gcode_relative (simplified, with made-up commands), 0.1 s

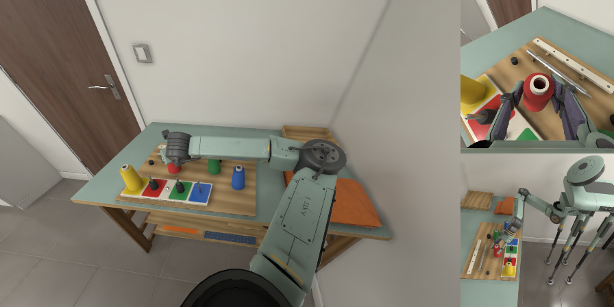R 704 294 882, 55 48 -68, 66 -75 1, 48. Base. Camera 241 7 1311, 76 7 -64, 9 -100 0

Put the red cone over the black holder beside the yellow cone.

G91 G1 X-10.7 Y5.5 Z16.6 A0.0 B0.0 C1.4 S39.5
